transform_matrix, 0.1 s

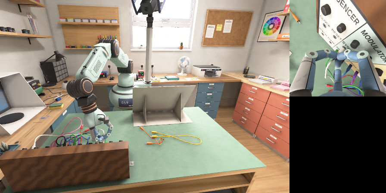R 644 -108 934, 7 25 -97, 30 -93 -22, 1, tips 0 -9 133, 5 3 130, -9 6 133. Base. Camera 1140 12 1339, -92 13 -38, 13 99 1
matrix: 0.953 0.295 0.073 0.644 0.269 -0.930 0.249 -0.108 0.141 -0.218 -0.966 0.934; gripper: 0.001; thumb: 0.000 -0.009 0.133; index: 0.005 0.003 0.130; middle: -0.009 0.006 0.133
base: 0.000 0.000 0.000

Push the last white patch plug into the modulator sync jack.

matrix: 0.952 0.296 0.074 0.648 0.269 -0.930 0.250 -0.107 0.142 -0.218 -0.966 0.929; gripper: 0.011; thumb: 0.000 0.010 0.117; index: -0.014 -0.008 0.111; middle: 0.015 -0.009 0.109
